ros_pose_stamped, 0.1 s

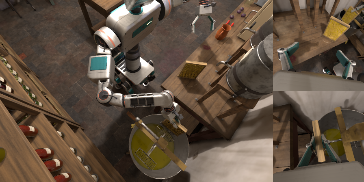R 753 -312 541, 57 2 -82, 4 -100 0, 23. L 460 357 672, 58 -41 -70, -58 -82 0, 144. Camera 665 -613 1446, -27 29 -92, 72 69 0
right_pose: {position: {x: 0.7532, y: -0.3124, z: 0.5409}, orientation: {x: -0.955, y: -0.019, z: -0.297, w: 0.005}}
right_gripper: {position: 0.0228}
left_pose: {position: {x: 0.4596, y: 0.3570, z: 0.6723}, orientation: {x: 0.880, y: -0.279, z: 0.366, w: 0.117}}
left_gripper: {position: 0.1440}

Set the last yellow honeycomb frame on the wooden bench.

right_pose: {position: {x: 0.7478, y: -0.3020, z: 0.6139}, orientation: {x: -0.953, y: -0.037, z: -0.302, w: 0.011}}
right_gripper: {position: 0.0000}
left_pose: {position: {x: 0.4593, y: 0.3571, z: 0.6725}, orientation: {x: 0.880, y: -0.279, z: 0.366, w: 0.117}}
